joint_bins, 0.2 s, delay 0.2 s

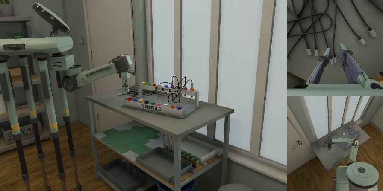R joints 20 108 -85 114 -72 87 105, 564 277 852, 0 0 -100, -18 -98 0, 24. Torso joints 573. Base. Camera 644 -1546 1313, 3 96 -27, 100 -4 -4

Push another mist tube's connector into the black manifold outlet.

128 126 124 131 123 124 130 52 128 128 128 128
